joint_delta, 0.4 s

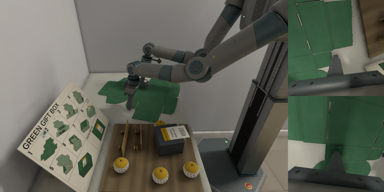R joints 23 -10 17 81 -6 -90 2, 647 -231 23, 21 11 -97, 27 95 17, 0. L joints 46 -3 -50 45 26 -75 20, 719 25 15, 17 2 -99, 28 96 7, 0. Torso joints 927. Base. Camera 635 897 689, 0 -83 -56, -100 1 -1

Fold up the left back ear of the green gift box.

R499501501489502512500500 L501498504532501470513500 B500500500
